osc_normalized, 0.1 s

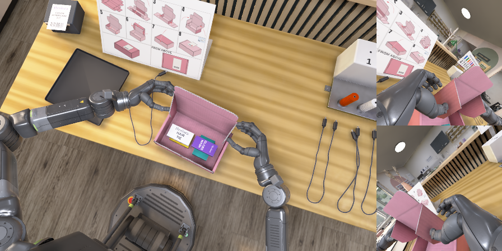R 547 -114 1019, 3 98 -18, 100 -3 -1, 43, tips 16 17 124, 21 74 126, 4 76 125, -12 77 122, -27 78 109. L 535 121 1023, 12 -98 -16, -99 -12 0, 43, tips 15 -17 124, 21 -74 125, 4 -76 125, -13 -76 121, -27 -78 110. Base. Camera 333 -74 1823, 19 12 -97, 50 -86 -1

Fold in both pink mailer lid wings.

[-0.001, 0.035, -0.002, 0.003, 0.005, 0.082, 0.63, -0.005, 0.009, -0.001, 0.000, -0.011, -0.001, 0.000, 0.000, 0.000, 0.000, -0.016, 0.000, 0.000, -0.013, 0.000, 0.004, -0.034, -0.005, -0.004, 0.000, -0.091, 0.63, -0.001, -0.013, -0.001, 0.000, 0.006, 0.005, 0.000, 0.010, -0.001, 0.000, 0.013, 0.000, 0.003, 0.014, 0.000, 0.000, 0.000, 0.000]
